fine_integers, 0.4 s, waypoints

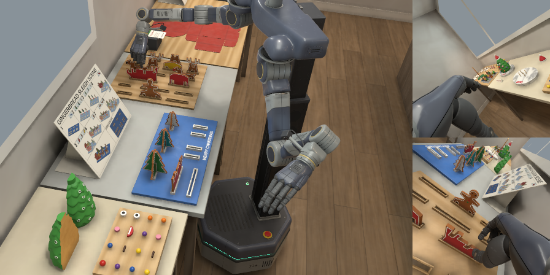R 474 -485 915, 0 0 -100, 39 92 0, 11, tips 15 29 125, 15 65 126, 6 44 74, -10 41 66, -21 39 60. L 233 697 1169, 39 27 -88, -73 -49 -48, 96, tips 15 12 123, 21 -106 124, 4 -106 125, -13 -107 122, -28 -104 102. Base. Camera 662 1451 2128, -21 -72 -66, -97 22 6
47444,-48488,91452,-6167,-30798,-9,1073,1536,2875,12456,1525,6534,12585,586,4361,7403,-962,4057,6592,-2098,3917,5963,23257,69660,116946,-23678,12544,-3123,9600,1507,1205,12307,2107,-10568,12423,400,-10621,12530,-1251,-10689,12155,-2811,-10438,10221,0,0,0

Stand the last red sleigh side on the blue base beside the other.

47437,-48554,87533,-6174,-30801,19,1042,1532,2889,12454,1512,6491,12576,573,4373,7426,-965,4063,6592,-2087,3929,5996,23259,69656,116951,-23675,12545,-3112,9600,1507,1205,12307,2108,-10568,12423,400,-10621,12530,-1251,-10688,12155,-2811,-10438,10221,0,5,3
